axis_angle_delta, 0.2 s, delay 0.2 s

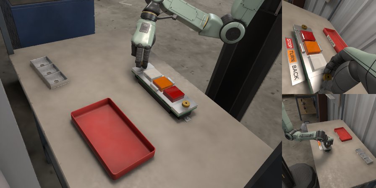R 419 -265 74, 0 0 -100, 92 39 0, 17, tips 19 39 148, 31 74 150, 8 76 150, -14 52 67. Base. Camera 1071 214 597, -61 -44 -65, -65 75 10

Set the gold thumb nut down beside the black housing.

position: -0.5 -1.7 1.6; rotation: -0.01 0.00 -1.00 4.6; gripper: 0.3; thumb: 0.1 0.5 -0.1; index: -0.1 -0.4 -0.1; middle: 0.0 -0.4 -0.1; ring: 0.0 0.0 0.1
base: 0.0 0.0 0.0
